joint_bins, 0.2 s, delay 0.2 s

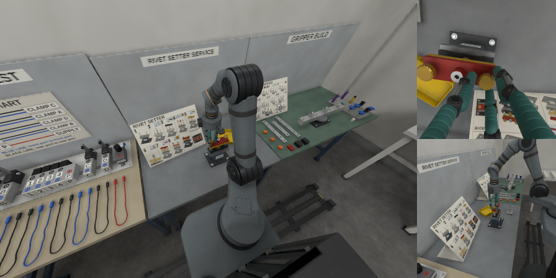R joints 32 -31 15 121 -13 50 -66, 489 -86 197, 0 0 -100, -79 62 0, 35. Torso joints 792. Camera 11 138 823, 60 -26 -75, -40 -92 0

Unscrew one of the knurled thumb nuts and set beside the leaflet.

116 147 126 131 128 126 213 70 128
